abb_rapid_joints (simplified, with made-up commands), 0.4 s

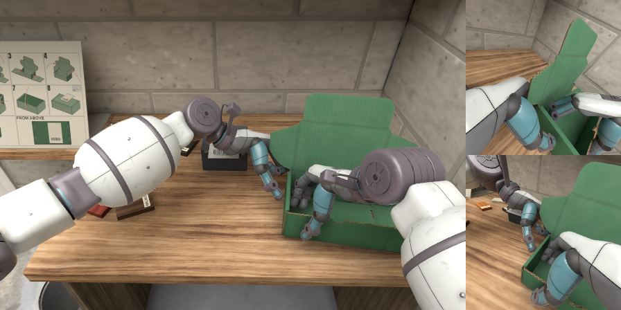R joints 34 40 -31 97 55 -63 18, 667 -204 859, -18 29 -94, 96 27 -10, 71, tips 22 11 153, 30 102 155, 6 102 154. L joints 51 8 -39 64 72 -61 18, 735 -161 878, -47 -66 -59, -88 42 23, 49, tips 21 -12 153, 21 -107 155, 9 -54 88. Torso joints 554. Base. Camera 236 -166 1379, 73 20 -65, 25 -97 -1
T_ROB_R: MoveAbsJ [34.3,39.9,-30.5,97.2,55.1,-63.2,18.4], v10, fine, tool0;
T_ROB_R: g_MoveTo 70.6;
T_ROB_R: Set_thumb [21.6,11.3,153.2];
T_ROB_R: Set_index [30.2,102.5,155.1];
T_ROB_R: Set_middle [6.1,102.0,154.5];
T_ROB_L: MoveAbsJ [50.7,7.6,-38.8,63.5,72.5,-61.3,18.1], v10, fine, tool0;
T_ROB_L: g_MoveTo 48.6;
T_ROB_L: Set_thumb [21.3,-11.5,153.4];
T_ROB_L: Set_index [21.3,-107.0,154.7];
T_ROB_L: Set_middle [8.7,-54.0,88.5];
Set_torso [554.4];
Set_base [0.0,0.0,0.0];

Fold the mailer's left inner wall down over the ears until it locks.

T_ROB_R: MoveAbsJ [34.4,39.8,-30.7,96.9,55.2,-63.3,18.1], v10, fine, tool0;
T_ROB_R: g_MoveTo 51.4;
T_ROB_R: Set_thumb [21.7,19.1,153.3];
T_ROB_R: Set_index [30.0,99.0,155.1];
T_ROB_R: Set_middle [6.1,100.0,154.5];
T_ROB_L: MoveAbsJ [48.0,7.9,-38.3,65.6,72.2,-55.4,7.4], v40, fine, tool0;
T_ROB_L: g_MoveTo 40.0;
T_ROB_L: Set_thumb [21.3,-16.6,153.4];
T_ROB_L: Set_index [21.8,-99.0,154.6];
T_ROB_L: Set_middle [8.7,-53.9,88.5];
Set_base [0.1,-0.1,0.0];
